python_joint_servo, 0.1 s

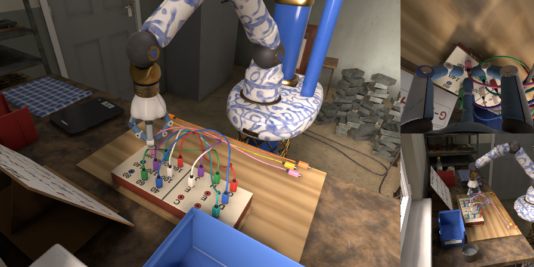R joints 22 34 10 90 -8 56 -109, 549 -133 92, 0 -1 -100, -17 99 -1, 17, tips 0 -16 133, 14 8 133, -14 9 132. Torso joints 576. Base. Camera 968 264 521, -71 -41 -58, -52 85 3
arm.servo_j([0.388, 0.600, 0.180, 1.570, -0.131, 0.984, -1.906])
arm.gripper.move(0.017)
arm.move_thumb(0.000, -0.016, 0.133)
arm.move_index(0.014, 0.008, 0.133)
arm.move_middle(-0.014, 0.009, 0.132)
torso.move(0.576)
base.move(0.000, 0.000, 0.000)

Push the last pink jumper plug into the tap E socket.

arm.servo_j([0.404, 0.571, 0.186, 1.523, -0.123, 1.060, -1.926])
arm.move_thumb(0.000, -0.017, 0.133)
arm.move_index(0.015, 0.009, 0.133)
arm.move_middle(-0.015, 0.009, 0.133)
